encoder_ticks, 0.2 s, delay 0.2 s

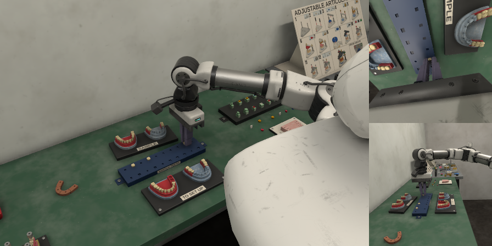R joints 46 101 -84 101 -77 93 -46, 737 52 28, 0 0 -100, 98 21 0, 9. Torso joints 459. Base. Camera -19 338 689, 75 -28 -60, -36 -93 -1
2570,3202,1087,3202,1168,3107,1525,9,459,0,0,2048

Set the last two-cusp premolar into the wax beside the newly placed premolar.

2570,3207,1093,3198,1174,3112,1524,0,459,0,0,2048
